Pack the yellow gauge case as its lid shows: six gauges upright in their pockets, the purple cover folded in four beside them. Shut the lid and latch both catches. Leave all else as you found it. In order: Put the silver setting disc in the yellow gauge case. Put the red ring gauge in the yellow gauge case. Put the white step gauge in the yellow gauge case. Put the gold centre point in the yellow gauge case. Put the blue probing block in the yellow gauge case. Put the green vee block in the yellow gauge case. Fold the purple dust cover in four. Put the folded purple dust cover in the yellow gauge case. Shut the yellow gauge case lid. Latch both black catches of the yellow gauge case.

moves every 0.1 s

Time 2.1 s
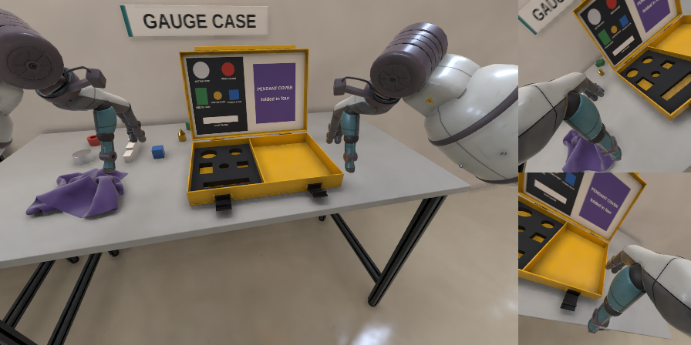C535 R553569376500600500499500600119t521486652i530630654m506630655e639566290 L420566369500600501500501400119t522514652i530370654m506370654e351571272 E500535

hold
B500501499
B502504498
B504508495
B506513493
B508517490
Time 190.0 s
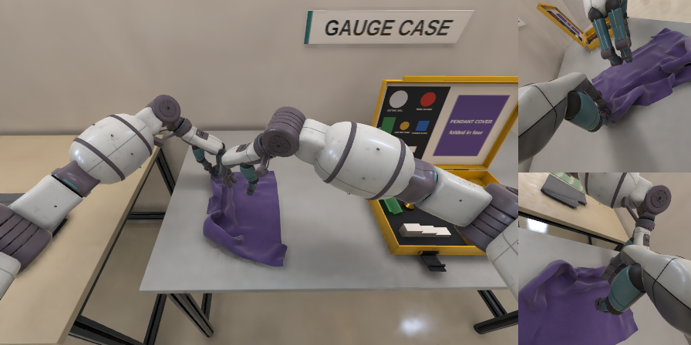C545 R488623363498600502412498548045t522525654i530591654m506591655e615588306 L461639394502600500400502497000t522448652i531432655m506438652e381595299 E500545

R540502535499483501500
R536503536500482500500
R528506538500482500500
R519510539499482500500
R508513541499482500500
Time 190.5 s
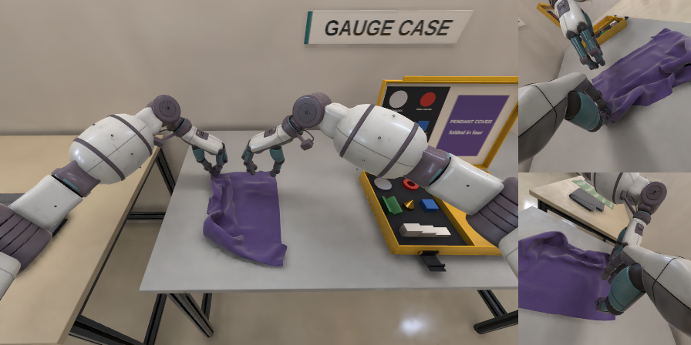C545 R504625382497600500402497519045t522525654i530591654m506591655e616585307 L461639394502600500400502497000t522448652i531432655m506438652e381595299 E500545

R501514541500482499500
R498513534501485499500e467497521
R498509525501489499500e475495516
R500504513
R500501504
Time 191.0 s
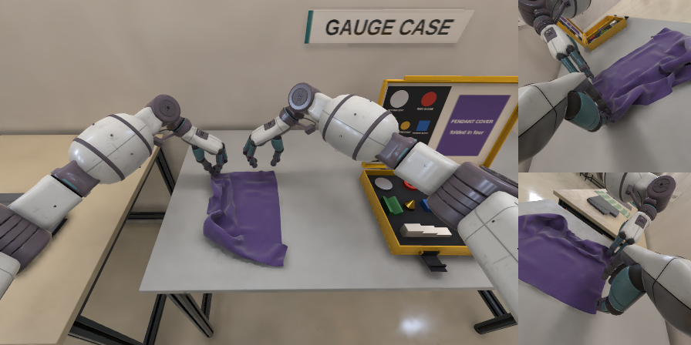C545 R504630397497600500400497496045t522525654i530591654m506591655e603584315 L461639393502600500400502497000t522448652i531432655m506438652e382595298 E500545

hold
R500500500500500500500
hold
hold
R499510499
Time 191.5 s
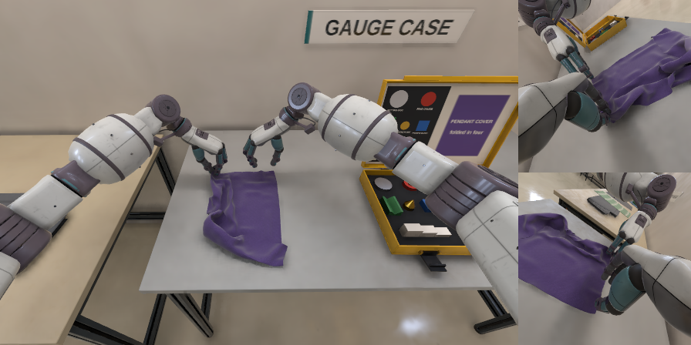C545 R504630397497600500400497496045t522525654i530591654m506591655e602584316 L461639394502600500400502497000t522448652i531432655m506438652e381595298 E500545

R497519497500501501500
R496527496
R496525497500501501500
R497521499
R499517499
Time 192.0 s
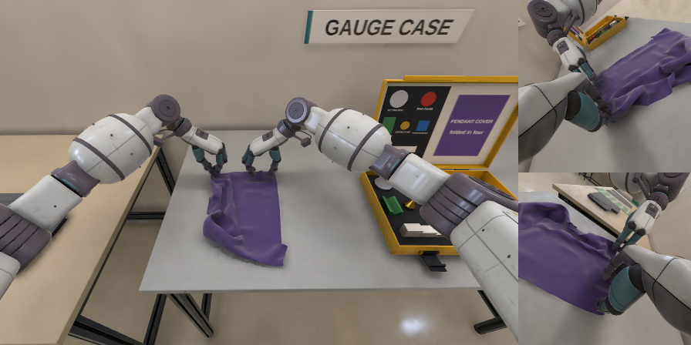C545 R502641396496600499400496497045t522525654i530591654m506591655e601590314 L461639394502600500400502497000t522448652i531432655m506438652e381595299 E500545

R500513500
R500513499
hold
R500513500
Rt500499500
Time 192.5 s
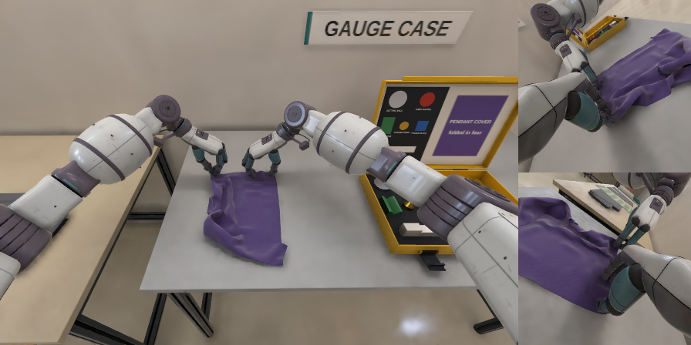C545 R502643396498600500400498497045t521526653i530591654m506591655e600590315 L461639394502600500400502497000t522448652i531432655m506438652e381595299 E500545

hold
hold
R499512500t500502500i500497500m500496500
Rt500503501i500496500m500495500
R498512500i500496500m500495500
R498512500t500499500i500496500m500495500
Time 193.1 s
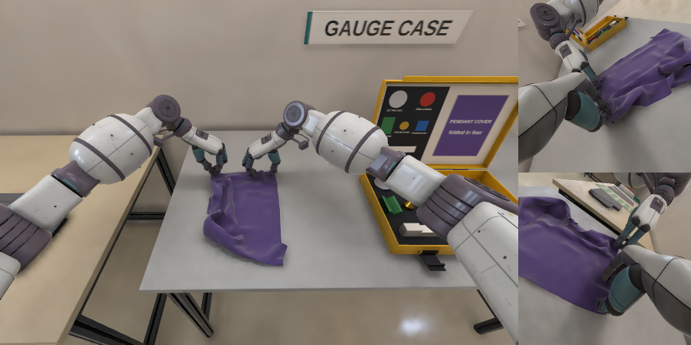C545 R502643396498600500400498498041t521525653i530587654m506586654e600590315 L461639394502600500400502497000t522448652i531432655m506438652e381595299 E500545

R497513500t500499500i500496500m500495500
R497513501i500496500m500495500
R498512501i500496500m500495500e500504497
R498512500t500502500i500496500m500495500
R498512500i500496500m500495500
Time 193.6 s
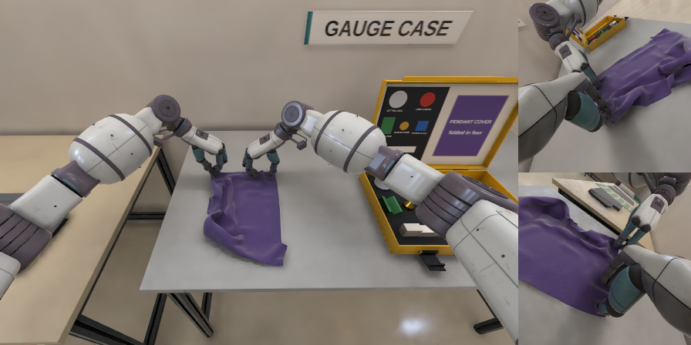C545 R501643397498600500400498497039t522521653i530581654m506579654e599589315 L461639394502600500400502497000t522448652i531432655m506438652e381595299 E500545

R498512500i500496500m500495500
R498512500t500503500i500496500m500495500
R498512500i500496500m500495500
R497512500i500496500m500495500
Ri500496500m500495500
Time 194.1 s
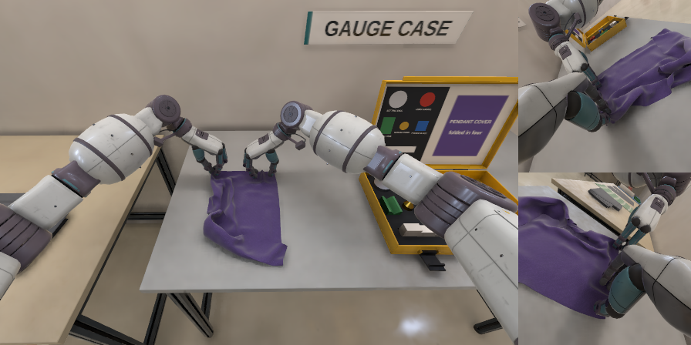C545 R500643396498600500400498497035t522518653i530575654m506571654e598590316 L461639394502600500400502497000t522448652i531432655m506438652e381595299 E500545

R498512500i500496500m500495500
R498512500i500496500m500495500
R497512500i500496500m500495500
Ri500496500m500495500
R498512500i500496500m500495500
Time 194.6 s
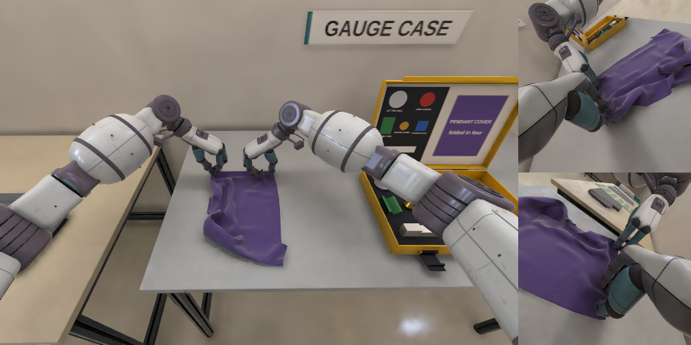C545 R499643397498600500400498497028t521517653i530568654m506564654e598590316 L461639394502600500400502497000t522448652i531432655m506438652e381595299 E500545

R498512500i500496500
Ri500496500
R499510500i500496500 L500500502
R500501500t500514499i500497499m500498499 L500494502
R500489500t502529496i499489495m500494497 L500487501
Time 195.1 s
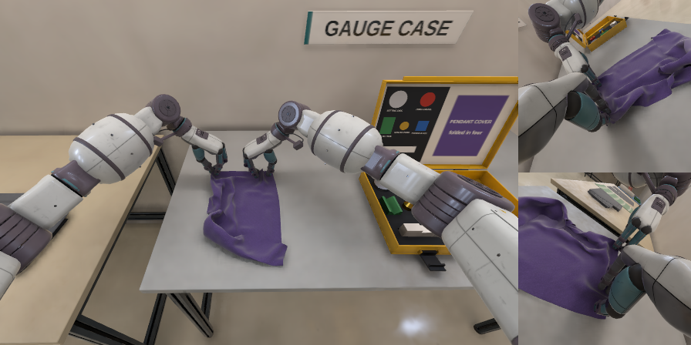C545 R498643396498600500400498497020t521521653i530562654m506560654e598590316 L461638394502600500400502497000t522448652i531432655m506438652e381595299 E500545

R500476500t503540490i499481490m501490494 L499482501
R499467500t503536488i499479490m501490494 L500480499
R500468499t503526491m501494497e506485504 L500481499
R500475499t500494503i501506503m499508505 L500485500
R500486501t500498503m499511505 L500492501
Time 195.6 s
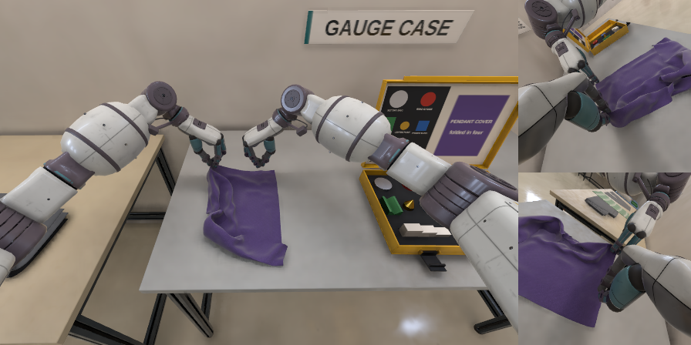C545 R498629396496600500400496497000t521542651i529556652m507553651e600584317 L461628394502600500400502497000t522448652i531432655m506438652e380591300 E500545

Rt500502502i501508502m498511503
Rt500506501
Rt500506500
Rt500506500
Rt500501500i500506500m500505500
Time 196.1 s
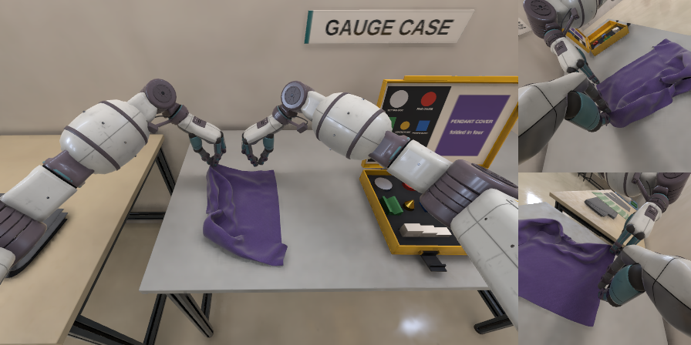C545 R498628396496600500400496497000t521546653i530564654m505564654e600584317 L461628394502600500400502497000t522448652i531432655m506438652e380591300 E500545

R501504500t500497500i500509500m500509500 L500503500
R503507500t500492500i500512500m500511500 L500505500
R504509501t500490500i500512500m500511500 L500507500
R504509501t500489500i500512500m500511500 L500506500
R503509500t500489500i500511500m500511500 L500507500
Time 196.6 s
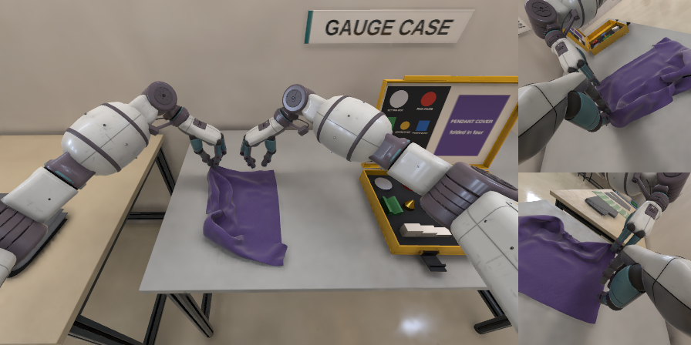C545 R499631396496600500400496497022t521537653i530579654m505579654e600585316 L461630394502600500400502497000t522448652i531432655m506438652e381592300 E500545

R503510500500499500500t500488500i500511501m500511501 L500507500
R503509500t500491500i500509501m500509501 L500507500
R503510500t500494500 L500506500
R503509501 L500506500
R503509501 L500506500
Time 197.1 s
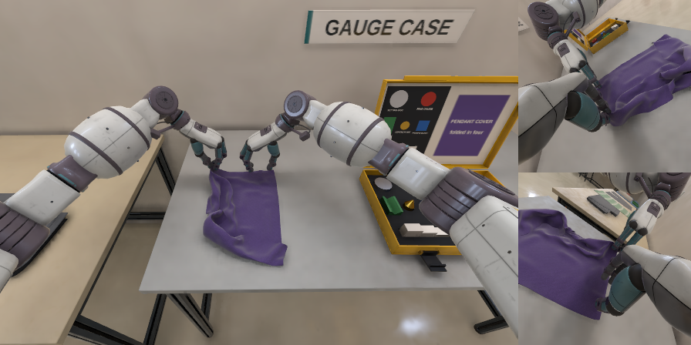C545 R501635396496600500400496496046t521525653i530592655m505591655e600587315 L461633394502600500400502497000t522448652i531432655m506438652e381593299 E500545

R502509500 L500505500
R501510500 L500505500
R501510500 L500505500
R500509500 L500506500
R500509499 L500505500
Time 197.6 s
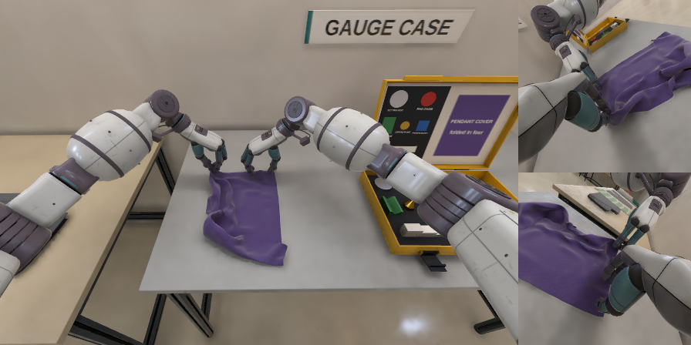C545 R502640396496600500400496496047t521525653i530592655m505592655e600589314 L461635394502600500400502497000t522448652i531432655m506438652e381594299 E500545

R500509500 L500505500
R500510500 L500505500
R500509500 L500505499
L500504500
R501508500
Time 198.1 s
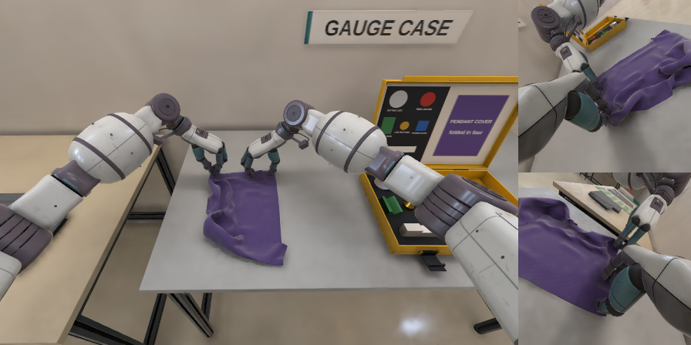C545 R501642397497600500400497496047t521524653i530592655m505592655e599590315 L461638394502600500400502497000t522448652i531432655m506438652e382595299 E500545

hold
L500501501
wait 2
Rt501499501
L499501501
L499502501
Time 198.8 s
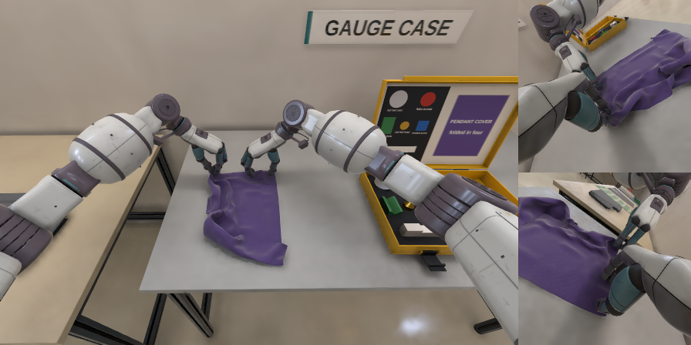C545 R501642397497600500400497496047t521524653i530592655m505592655e599590315 L461638394502600500400502497000t522448652i531432655m506438652e382595299 E500545

hold
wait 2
R500508500t501502500i500497500m500497500
Rt500505500i500494500m500494500
R499508500i500493500
Ri500493500m500494500
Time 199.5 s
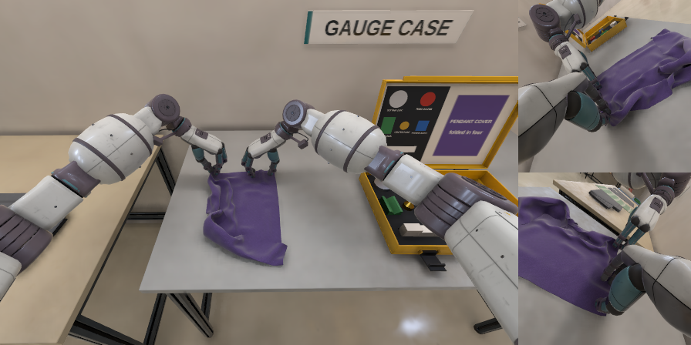C545 R501642397498600500400498496041t521525653i530587655m505587655e599590315 L461638394502600500400502497000t522448652i531432655m506438652e382596299 E500545

R498508500t501500500i500493500m500494500
R498508500i500493500m500494500
R498508500i500493500m500494500
R498508500i500493500m500494500
Rt500502500i500493500m500494500
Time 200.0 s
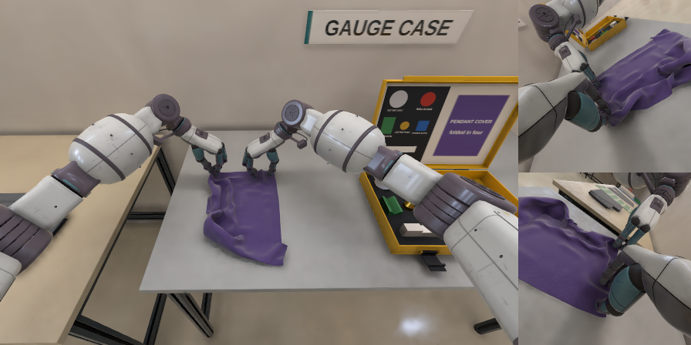C545 R501642397498600500400498496034t521523653i530576655m505578655e598590315 L461638394502600500400502497000t522448652i531432655m506438652e382596299 E500545

Ri500493500m500494500
R499508500i500493499m500494499
R498508500i500492499m500494499
Ri500493500m500494500e501502499
R498508500i500495500m500495500
